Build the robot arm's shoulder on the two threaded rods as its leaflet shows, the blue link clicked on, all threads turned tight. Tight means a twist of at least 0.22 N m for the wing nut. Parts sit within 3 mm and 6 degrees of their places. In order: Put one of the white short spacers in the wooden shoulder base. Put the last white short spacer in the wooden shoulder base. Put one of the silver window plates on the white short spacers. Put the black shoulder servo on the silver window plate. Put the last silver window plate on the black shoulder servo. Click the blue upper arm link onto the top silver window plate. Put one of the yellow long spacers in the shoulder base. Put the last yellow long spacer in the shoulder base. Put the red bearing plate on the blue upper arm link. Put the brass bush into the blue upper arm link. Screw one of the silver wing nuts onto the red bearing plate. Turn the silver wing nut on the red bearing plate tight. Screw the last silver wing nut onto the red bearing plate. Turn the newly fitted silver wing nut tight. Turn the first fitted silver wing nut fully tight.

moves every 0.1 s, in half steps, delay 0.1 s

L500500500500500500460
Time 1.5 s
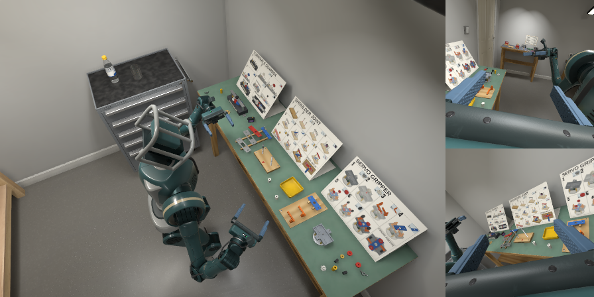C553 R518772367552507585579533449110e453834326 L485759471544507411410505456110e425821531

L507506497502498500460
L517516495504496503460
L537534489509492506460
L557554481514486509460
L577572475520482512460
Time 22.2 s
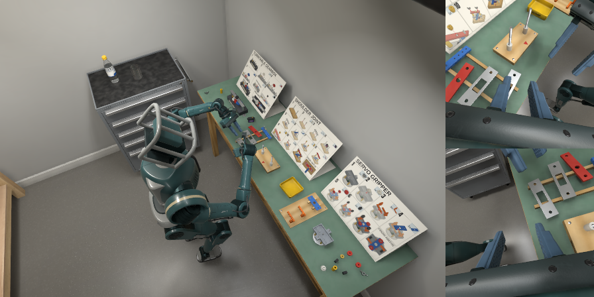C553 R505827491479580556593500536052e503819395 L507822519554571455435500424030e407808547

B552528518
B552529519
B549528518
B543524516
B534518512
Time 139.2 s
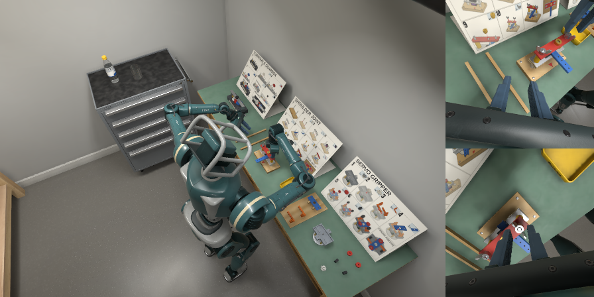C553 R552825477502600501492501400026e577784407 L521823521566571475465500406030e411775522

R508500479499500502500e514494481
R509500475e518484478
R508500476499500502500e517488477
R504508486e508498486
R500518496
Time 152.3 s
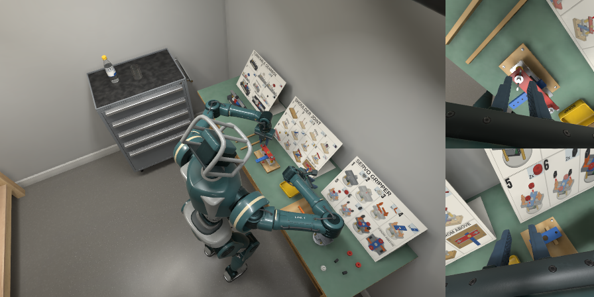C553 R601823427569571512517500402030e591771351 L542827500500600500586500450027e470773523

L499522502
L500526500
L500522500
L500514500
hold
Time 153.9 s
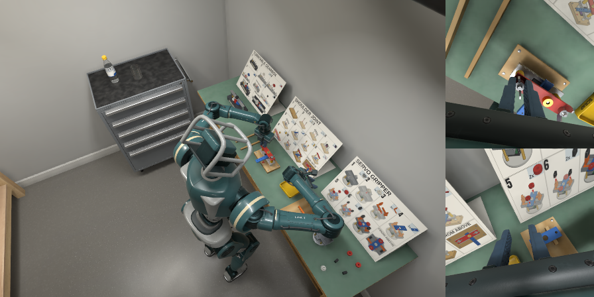C553 R601823427569571512517500402030e591771351 L541833501500600500567500425014e469775523

L500500500500608500500
L500500500501604498500
L500500500501580498500
L499500502500552500500
L499500502500540500500
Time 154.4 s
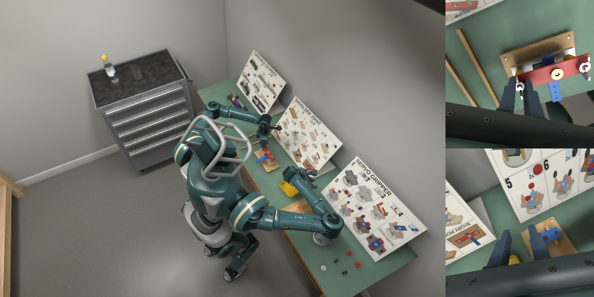C553 R601823427569571512517500402030e591771351 L541833501501600500484500401014e469775523

L499500502502538501500
L499500502502538501500
L499500502500538500500
L499500502500536500500
L499500502500536500500e503490499
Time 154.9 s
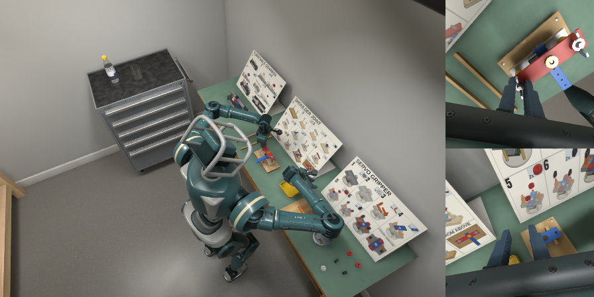C553 R601823426569571512517500402030e591771351 L541833500500600500452500413014e469775523

L501500503502538501500
L501500503503538499500
L501500503501538498500
L500500500500498500500
hold
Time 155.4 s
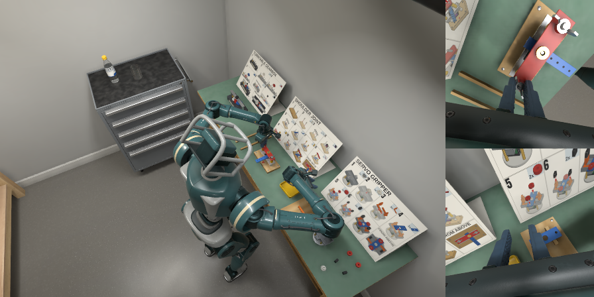C553 R601823426569571512517500402030e591771351 L541833500500600500426500432014e470774523

hold
hold
hold
L500500500500500500513
hold
hold
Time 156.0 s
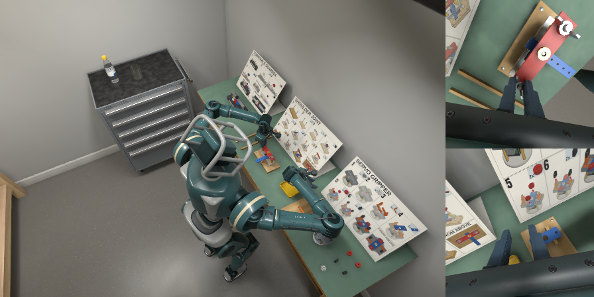C553 R601822427569571512517500402030e591771351 L541833500500600500431500427017e470774523

hold
hold
L500494500
L500482500
L500468500
L496458500498498499540
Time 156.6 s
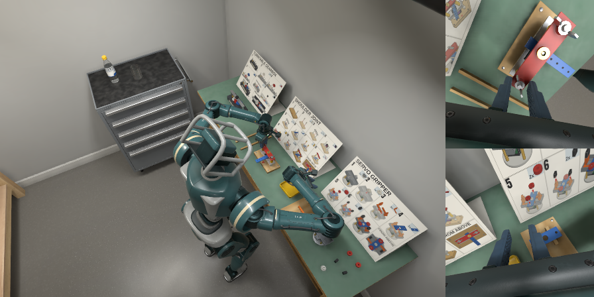C553 R601823427569571512517500402030e591771351 L541831501500600500431500427027e470773523

L475460499494494491540
L447466498486488482540
L420478495475482472500
L404488495470478465500
L395496494471474460500
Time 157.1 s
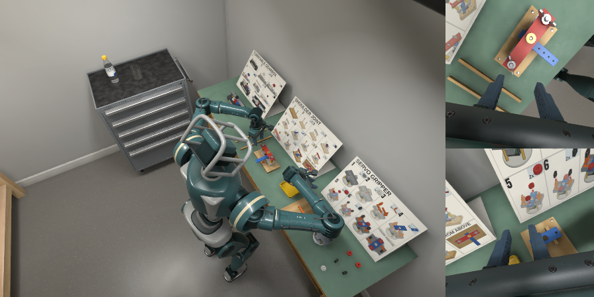C553 R601823427569571512517500402030e591771351 L531822500513599490438500422056e452772528

L393502494472474459500
L399504496473476460500
L409504498478478460500
L426504498482482468500
L439504500487486475500
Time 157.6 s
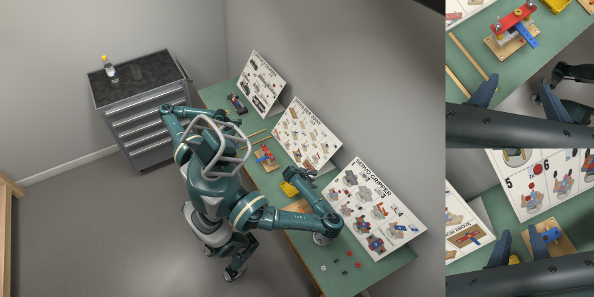C553 R601822427569571512517500402030e591771351 L504822499552582475457500410069e401771517

L458504502493490481500
L475502503496492488500
L487502501497496493500
hold
hold
